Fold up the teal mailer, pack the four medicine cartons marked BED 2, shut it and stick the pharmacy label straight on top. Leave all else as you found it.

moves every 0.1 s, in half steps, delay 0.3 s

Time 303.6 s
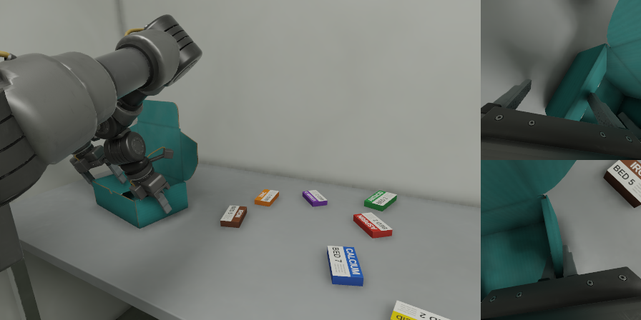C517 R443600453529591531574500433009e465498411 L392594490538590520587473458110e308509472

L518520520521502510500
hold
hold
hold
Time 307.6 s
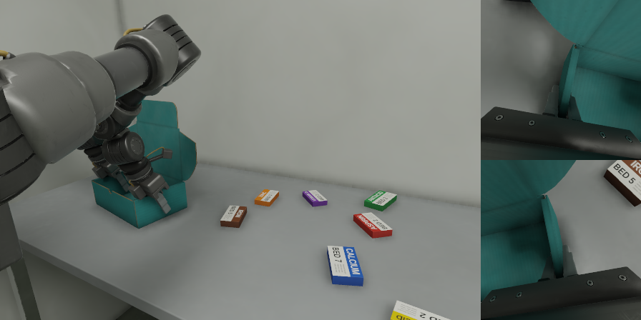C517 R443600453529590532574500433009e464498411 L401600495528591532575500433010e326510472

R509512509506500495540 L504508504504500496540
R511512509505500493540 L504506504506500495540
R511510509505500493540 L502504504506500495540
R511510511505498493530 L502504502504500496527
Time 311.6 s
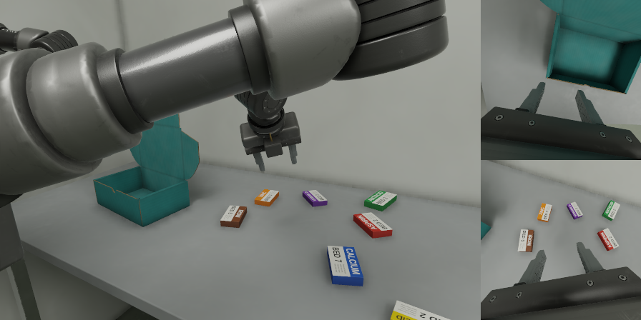C517 R518559422520579558598479495060e528494326 L392564471508599509575500434060e328479463

B502500501
B511500507
B525500517
B540501527
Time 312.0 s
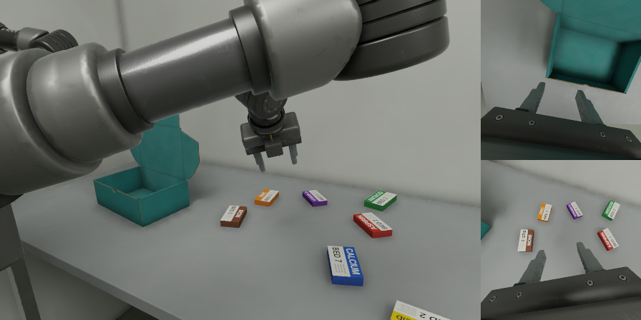C517 R518559422520579558598479495060e528494326 L392564471508599509575500434060e328479463

R501506512 B550502534
L499506510 B554502536
B553502533
B547501529
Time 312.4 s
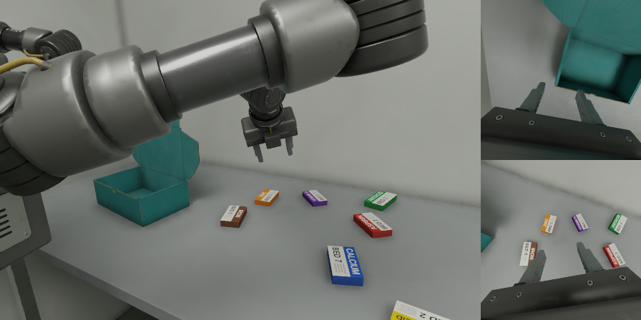C517 R517558441516578560598479500060e532494342 L389564483507599510579501439060e326479470

L499496494 B535501522
B520500514
R499496494 L499496494
hold
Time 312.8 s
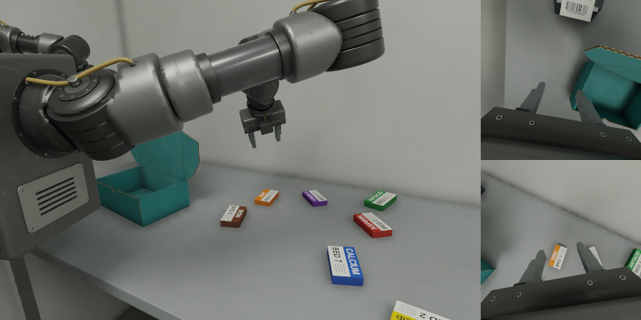C517 R514559477511579561597479510060e539494380 L383565506506599510585500447060e321479486

hold
hold
hold
R500502502
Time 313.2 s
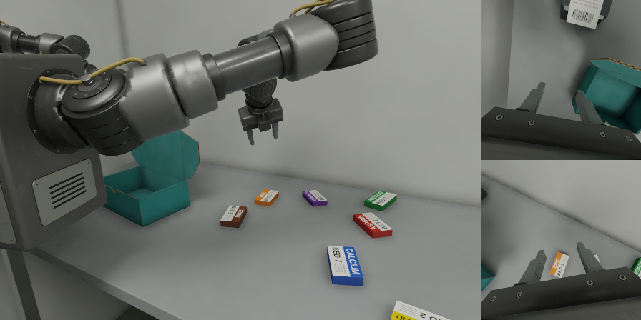C517 R513558481510579561597479511060e540494389 L381564508506599511586500448060e319479489

hold
hold
hold
hold
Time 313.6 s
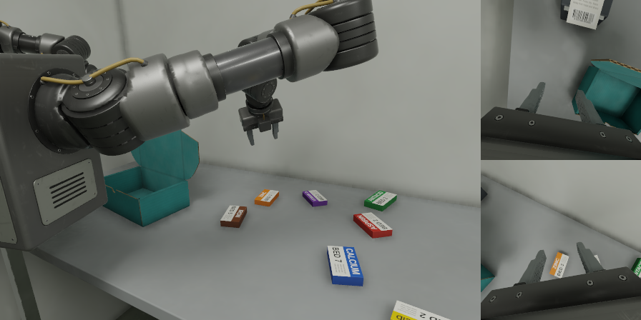C517 R514559481510579561597479512060e540494388 L381564508506599510586500448060e319479489

R553520489498518504508
R606538476495536511500
R630546468495544512500
R628546470495542512500e509526469
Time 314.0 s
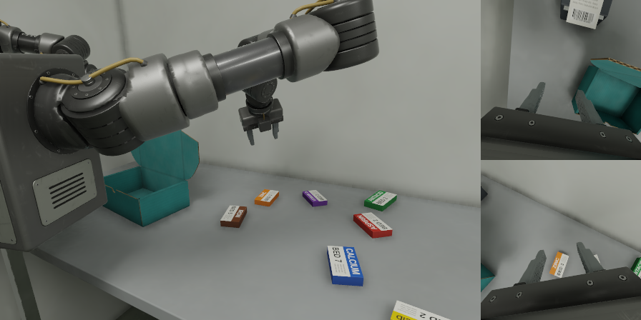C517 R514559481510579561597479512060e540494388 L381564508506599510586500448060e319479489

R628546472493542511500e508530479
R626542472493542511500
R624544471491542513500
R626544470491542515500
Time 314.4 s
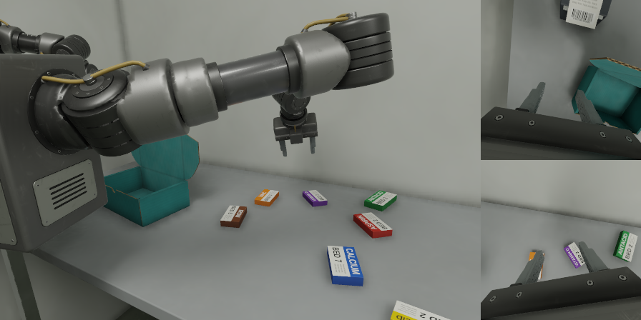C517 R542569475520583552597489480068e543502381 L381564508506599510586500448060e319479489

R624544473489540515500
R622544473489540513500
R612540476489536513500
R602536477489532513500
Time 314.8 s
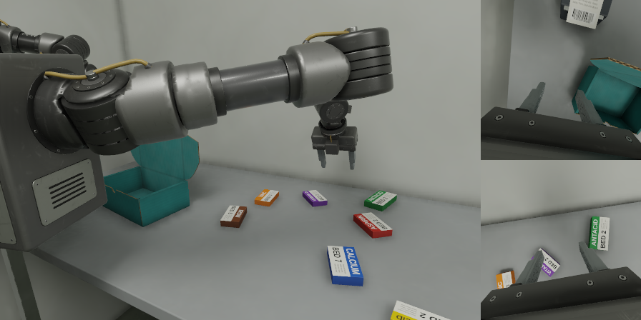C517 R570579468525588539587496451068e544507381 L381564508506599510586500448060e319479489

R575524485493524509500
R536510495
hold
hold
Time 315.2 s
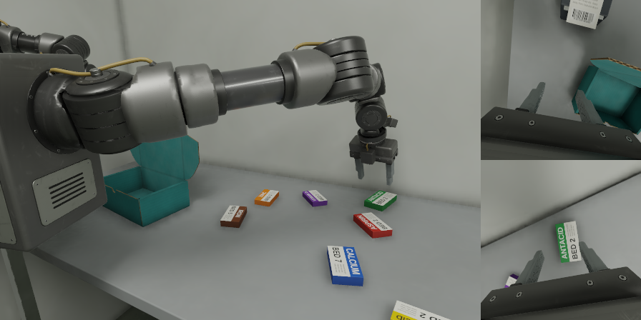C517 R593588463524594525572500431068e541509395 L381564508506599510586500448060e319479489

hold
R500500502500502500500
R500510502
R500528502500500500500
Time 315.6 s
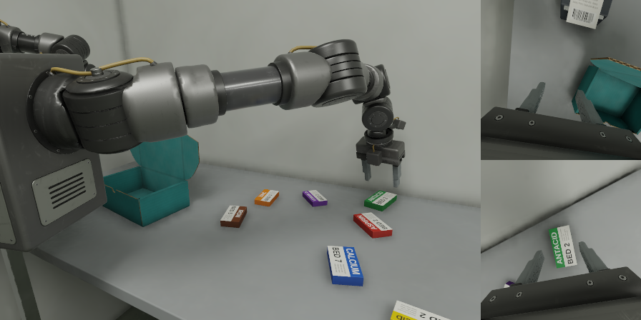C517 R595588462524594524571500429068e540511399 L381564508506599510586500448060e319479489

R500540500
R500544500
R502544500
R502542502
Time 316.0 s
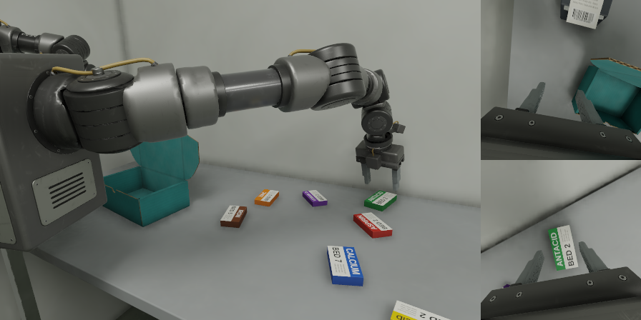C517 R596592463524594524570500429068e540512400 L381564508506599510586500448060e319479489

R500532500
hold
R500502500
hold
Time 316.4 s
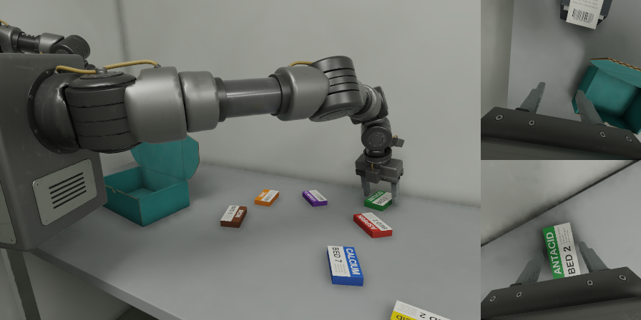C517 R596602463524594524570500429068e540517402 L381564508506599510586500448060e319479489

hold
R500500500500498500497
hold
R500500498500500500497
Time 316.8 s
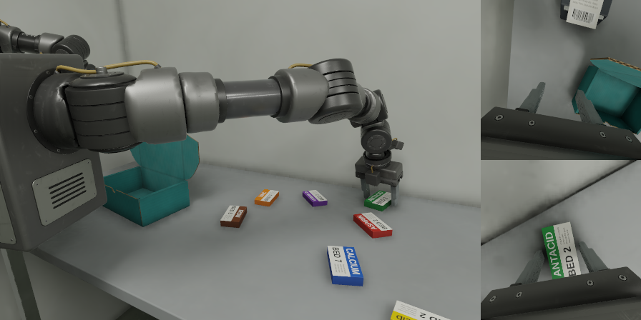C517 R596602463524594524570500429068e539519402 L381564508506599510586500448060e319479489

hold
R498498500500500500497
hold
R500500500500500500497
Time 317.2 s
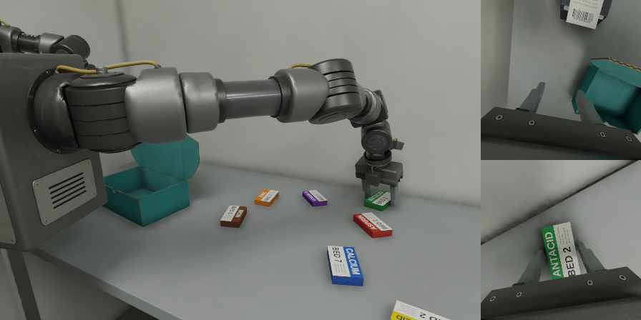C517 R596603463524594524571500429063e539519402 L381564508506599510586500448060e319479489

R500500500
R500500500500500500497
hold
R500498500500500500497
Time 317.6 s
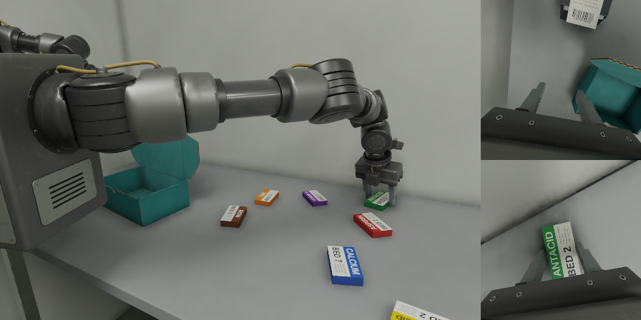C517 R596603463524594524571500429057e539519402 L381564508506599510586500448060e319479489

hold
R500500500500500500497
hold
hold
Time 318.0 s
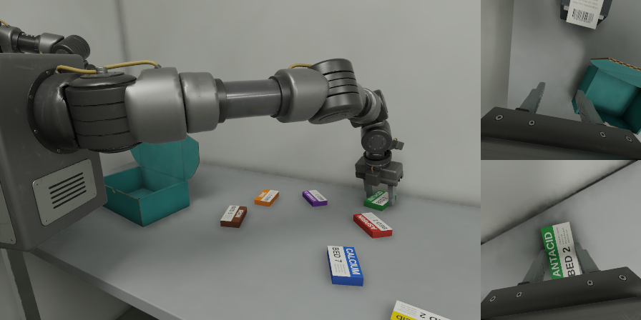C517 R596602463524594524571500429052e539519402 L381564508506599510586500448060e319479489

hold
hold
R498498500
hold
R498498500
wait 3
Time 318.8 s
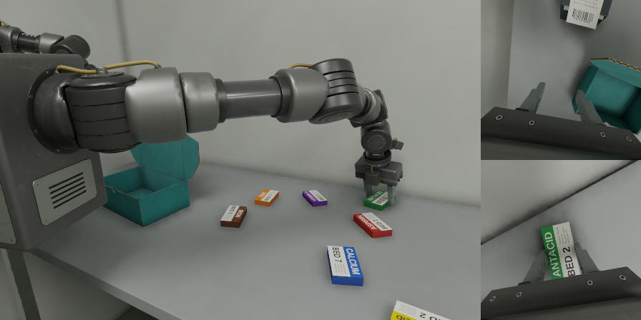C517 R596602463524594524571500429051e539519402 L381564508506599510586500448060e319479489

R498460500e503470492
R490422505502500502500e503452486
R454418522505498510500e503464486
R417434540510494519500e503474486
R394450554512492525500
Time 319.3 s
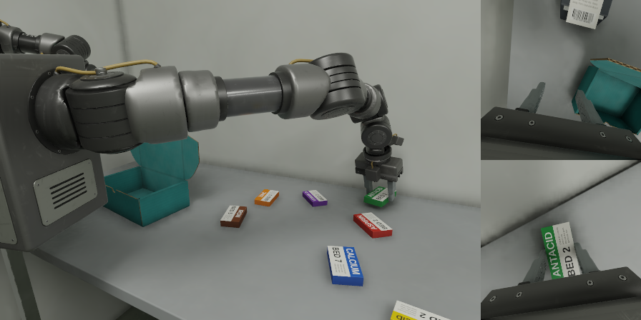C517 R596597463524594525571500429051e540516401 L381564508506599510586500448060e319479489

R383460561514492527500
R379458557512492525500
R380448553512490523500
R380442549512488523500
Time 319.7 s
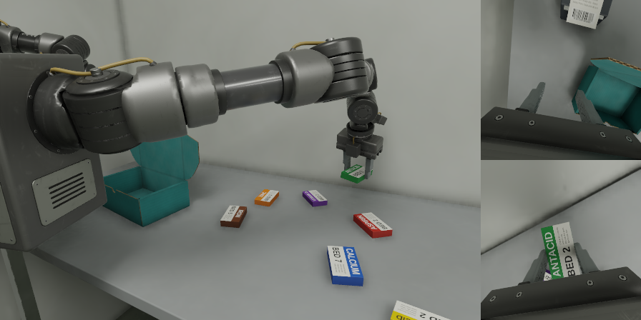C517 R577583472510594532572516433051e540509397 L381564508506599510586500448060e319479489

R380438547512488523500
R383434543512488519500e495476507
R385432539510488517500
R385428535509486515500
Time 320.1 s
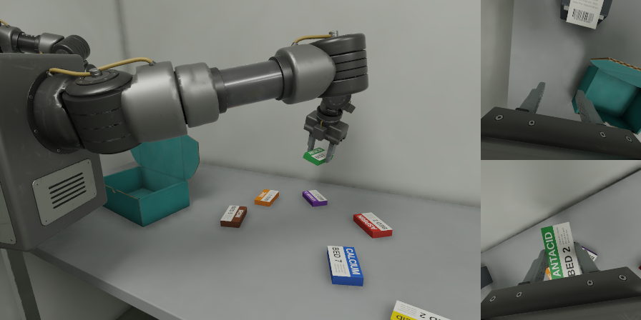C517 R552572483492591541573534440051e540507396 L381564508506599510586500448060e319479489

R384428531509486515500
R384424527507486513500
R385424520507486511500
R385424516507484511500
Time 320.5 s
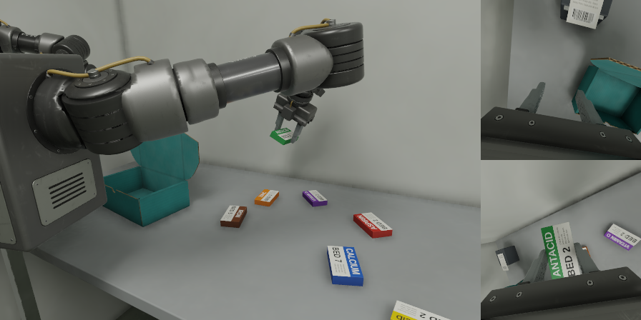C517 R527557492477586546574546450051e539502398 L381564508506599510586500448060e319479489

R385426513507484509500e482468524
R384428509505484508500e478464528
R382430503505484506500e477466530
R381432499505486506500e475466532
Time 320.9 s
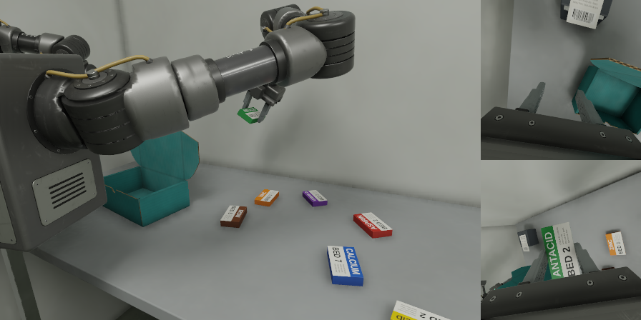C517 R502541496465581547574555461051e537497402 L381564508506599510586500448060e319479489

R383436497502486504500e469462535
R379442491500484504500
R376448487500484502500
R374456485500486500500
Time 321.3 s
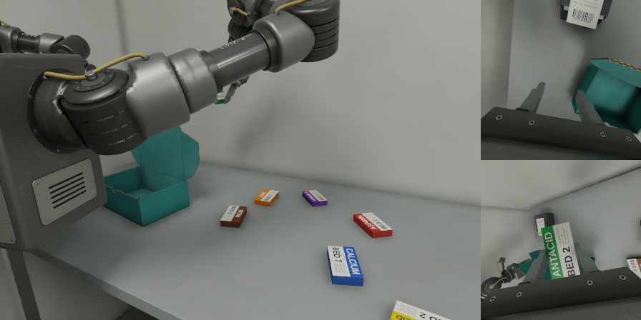C517 R477526496457578546576558471051e531489409 L381564508506599510586500448060e319479489

R372464482498488498500
R369476478496490496500e434454550
R371490476493490495500e428452549
R373508475489494493500e418454552
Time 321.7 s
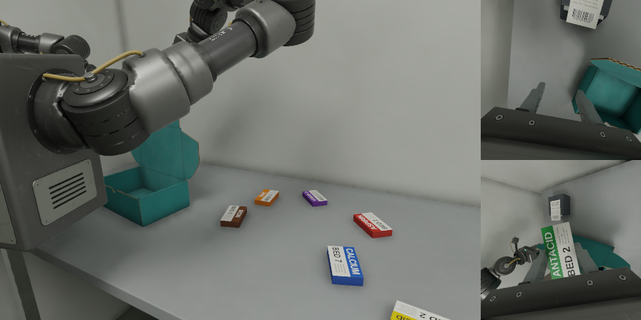C517 R450515493452578541578559479051e522481418 L381564508506599510586500448060e319479489

R375526475487498489500e407462557
R385550476487504485500e399476559
R398570477484508483500e393488562
R418594481484514479500e393500560
